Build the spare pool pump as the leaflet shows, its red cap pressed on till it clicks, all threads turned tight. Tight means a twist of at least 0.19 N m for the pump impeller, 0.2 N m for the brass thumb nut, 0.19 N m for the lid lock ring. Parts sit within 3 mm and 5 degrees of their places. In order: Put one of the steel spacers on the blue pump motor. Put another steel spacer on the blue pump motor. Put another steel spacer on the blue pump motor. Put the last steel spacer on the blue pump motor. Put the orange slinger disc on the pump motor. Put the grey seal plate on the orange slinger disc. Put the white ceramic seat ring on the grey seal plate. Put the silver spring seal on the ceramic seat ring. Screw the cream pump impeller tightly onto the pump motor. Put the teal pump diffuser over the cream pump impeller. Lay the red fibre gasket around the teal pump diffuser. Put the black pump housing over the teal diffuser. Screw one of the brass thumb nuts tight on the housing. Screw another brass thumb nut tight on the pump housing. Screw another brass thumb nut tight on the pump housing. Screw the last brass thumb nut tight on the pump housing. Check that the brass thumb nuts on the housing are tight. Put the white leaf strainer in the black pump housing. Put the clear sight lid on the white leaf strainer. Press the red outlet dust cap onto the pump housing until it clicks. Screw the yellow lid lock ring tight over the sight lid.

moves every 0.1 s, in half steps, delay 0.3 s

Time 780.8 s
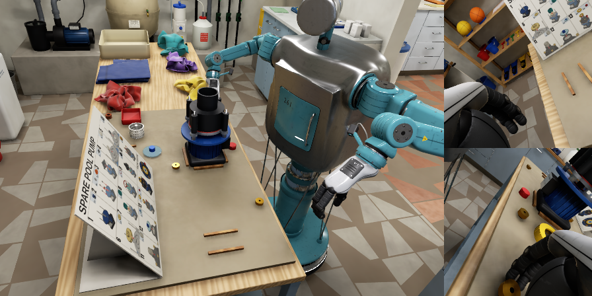C536 R506679567500600499498499400021t515527624i524564625m506563625e562619629 L575633376500600500584500555047t515484625i524422626m507422625e668599392

hold
hold
R501472496500498500500
R501442490500492500500
R500414473500472500500e459486503
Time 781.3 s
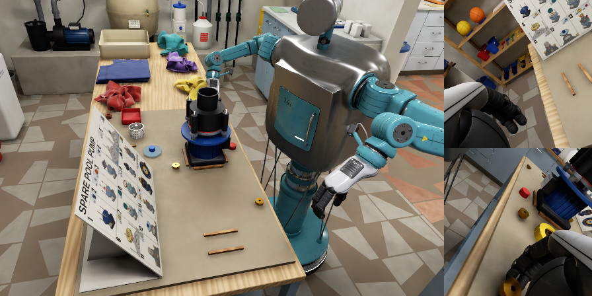C536 R506679567500600499498499400019t515530624i524565625m507563625e562619629 L575633376500600500584500555047t515484625i524422626m507422625e668599392

R500394456500454500500e422486499
R501384449500444500500e399478494
R502382448500442500500e386470485
R501382446500440500500e376462472
R501382443500440500500
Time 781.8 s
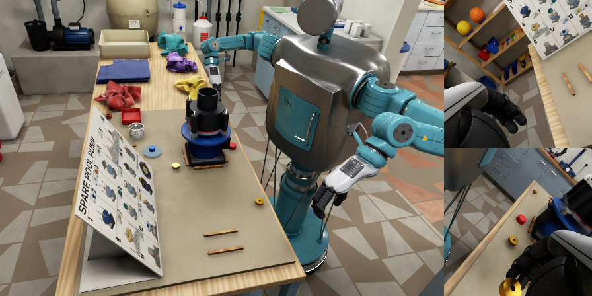C536 R506655559500600500527500404019t515530624i524565625m507563625e548614629 L575633376500600500584500555047t515484625i524422626m507422625e668599392

R502388439499438499500
R501400431499436499500
R502422409500438500500
R503448388500440500500
R505474377500442500500
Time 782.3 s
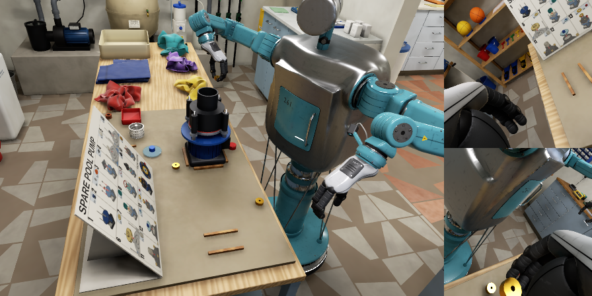C536 R507625544500600499575500434019t515530624i524565625m507563625e516600617 L575633376500600500584500555047t515484625i524422626m507422625e668598392

R503492372500444500500e419440357
R505500374499444499500e437450347
R505500379497446500500e456464345
R503500402497458500500e475480376
R502500433499470501500t502514497
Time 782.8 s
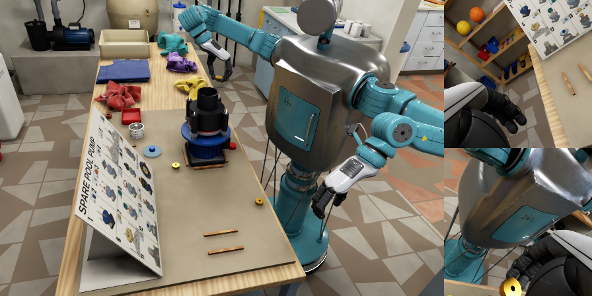C536 R508618515500600500597500477019t515530624i524565625m507563625e494584589 L575633376500600500584500555047t515484625i524422626m507422625e668599392

R500500467499484501500
hold
hold
R499500501
R499502501
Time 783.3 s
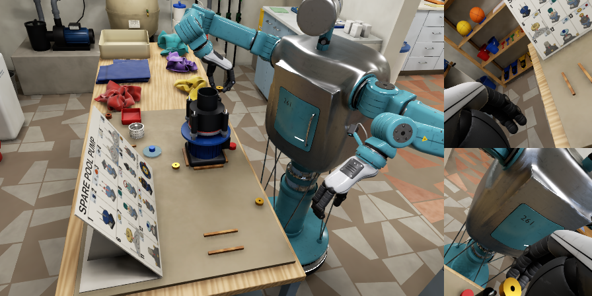C536 R509618496500600500600500507019t515530624i524565625m507563625e488579560 L575633376500600500584500555047t515484625i524422626m507422625e668599392

R497514506503500503500
R498526511507500504500
R499520510
R500510506
R503504503
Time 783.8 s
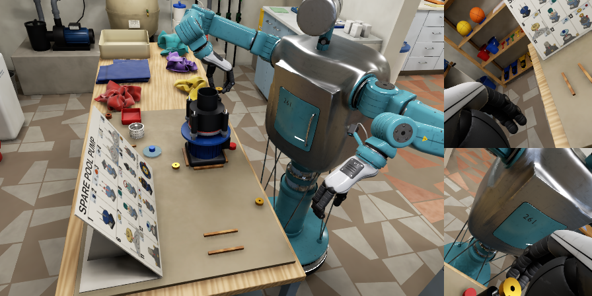C536 R508621497499600502600501507019t516530624i524565625m507563625e487580560 L575633376500600500584500555047t515484625i524422626m507422625e668599392

R506502500
R506502497
R501502496
R497502497
R496502499
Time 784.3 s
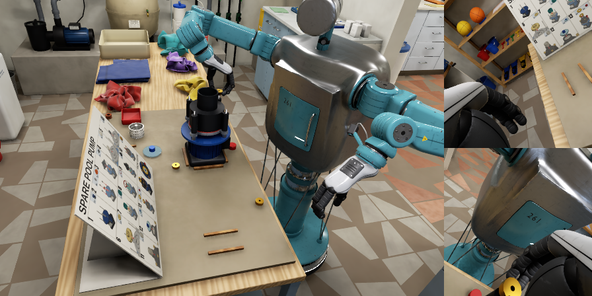C536 R509622498498600503600502507019t516530624i524565625m507563625e487581561 L575633376500600500584500555047t515484625i524422626m507422625e668599392

R499502501
R500504503
hold
R500504500
hold
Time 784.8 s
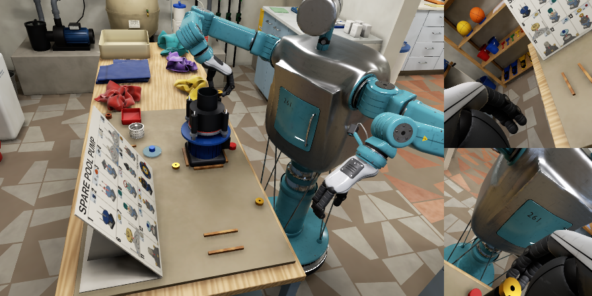C536 R509623498498600503600501507018t516530624i524565625m507563625e487581560 L575633376500600500584500555047t515484625i524422626m507422625e668599392

hold
hold
R499504501500532500500e504498528
R499508501500564500500
R499506504500582500500e513500574
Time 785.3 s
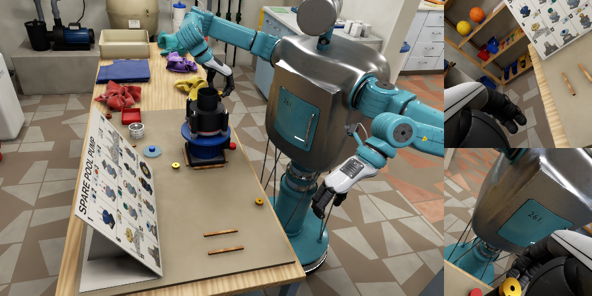C536 R509624498498600503600501507018t516530624i524565625m507563625e487581560 L575633376500600500584500555047t515484625i524422626m507422625e668599392

R499504501500582500500t501510497i499494499m499495499
R499500501500554500500t501503499i500498499m500498499
Rt501499500i500501500m500501500
R500502500500504500500t501499500i500502500
Rt501498500i500502500m500501500
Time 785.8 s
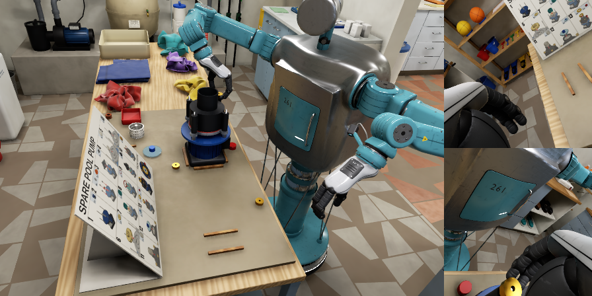C536 R509625498500600503586502448019t514530624i524565625m506564625e490581576 L576633376500600500584500555047t515484625i524422626m507422625e668599392

Rt501498500i500502500m500502500
Rt501496500i500503500m500504500
Ri500502500m500504500
Rt500497500i499500500
Ri499500500
R498500496
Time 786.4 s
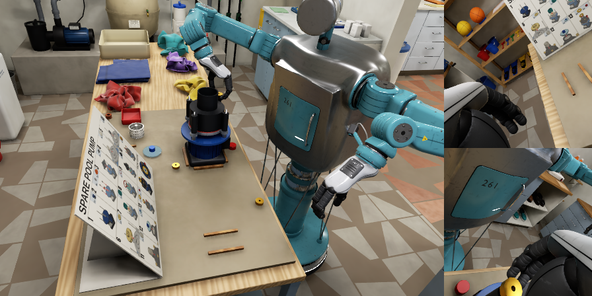C536 R508625498500600503585502447026t516527624i524568625m506567625e490581577 L575633376500600500584500555047t515484625i524422626m507422625e668599392

R499500477497500500500i500501500
R503498467493500499500
R523498505494500500500e505500518
R536500552e516504556
R511500565e519506561
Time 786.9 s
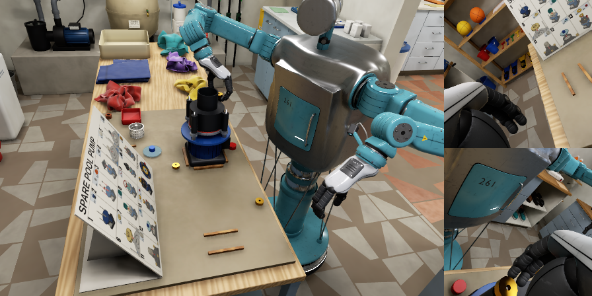C536 R509625495500600502585501447030t516524624i523569625m506569625e489581575 L575633376500600500584500555047t515484625i524422626m507422625e668599392

R476500541t504505499e512510541
R450500484t501502500e492502482
R449502437e479492434
R482502434e483488438
R521502462i499494499m499496499
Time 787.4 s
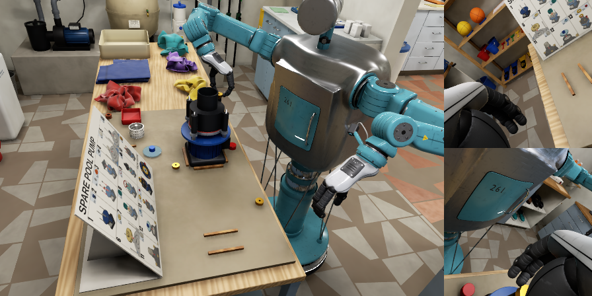C536 R509625504500600500585500447032t516524624i523570625m507572625e492583584 L576633376500600500584500555047t515484625i524422626m507422625e668598392

R550500516i500497500m500499500
R549498559
R512500563t502501500
R475500539t503505499
R451500482t501501500e494496480
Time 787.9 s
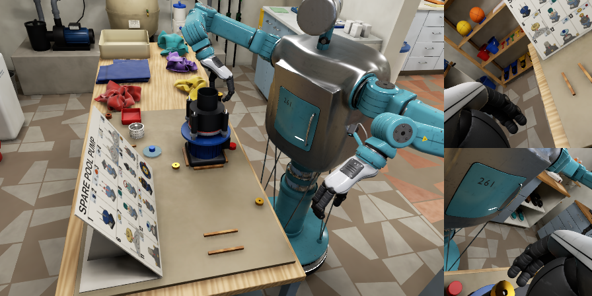C536 R511625497499600500585501447034t512520625i524570625m506570625e490581575 L575633376500600500584500555047t515484625i524422626m507422625e668598392

R451502435e480486436
R480502433e485484440
R523502464m499496499
R549500518m500499500
R548498558
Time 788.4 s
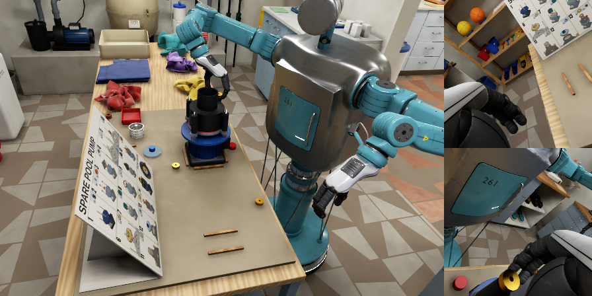C536 R505625496500600500585500447034t515524625i525574626m507571626e490582577 L576633376500600500584500555047t515484625i524422626m507422625e668598392

R512500563
R475500539t503505499
R451500482t500502500e494496480
R451502435e480486436
R480502433e483486436
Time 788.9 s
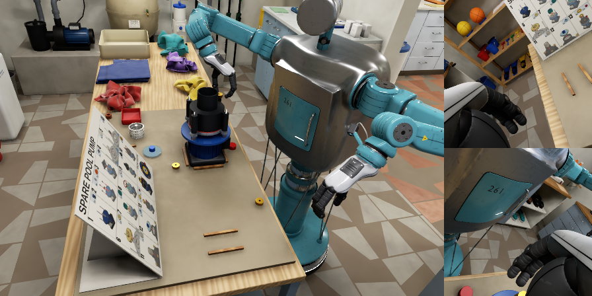C536 R510625504500600500585500447031t515523625i524569625m507570625e492584584 L576633376500600500584500555047t515484625i524422626m507422625e668599392

R521504462m499496499e493492469
R549500518e508494521
R549498559
R512500563
R475500539t504505499
